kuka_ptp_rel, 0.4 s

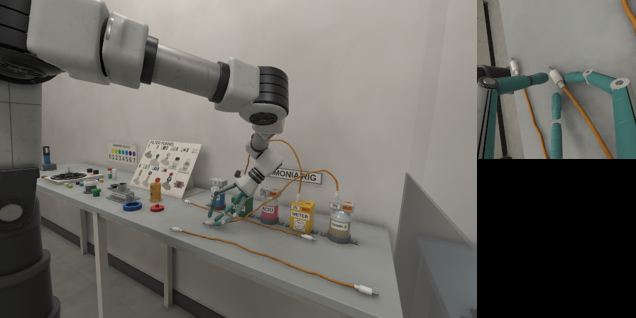R joints 81 33 -107 73 132 -75 73, 511 -102 27, -46 48 -74, 52 -53 -67, 28, tips 0 -20 199, 18 10 199, -18 11 199. Torso joints 448. Base. Camera -37 -650 358, 77 62 -14, 63 -77 3

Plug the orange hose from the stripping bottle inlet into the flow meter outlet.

PTP_REL {A1 0.01, A2 -0.49, A3 -1.33, A4 -0.38, A5 0.78, A6 1.15, A7 -0.54}
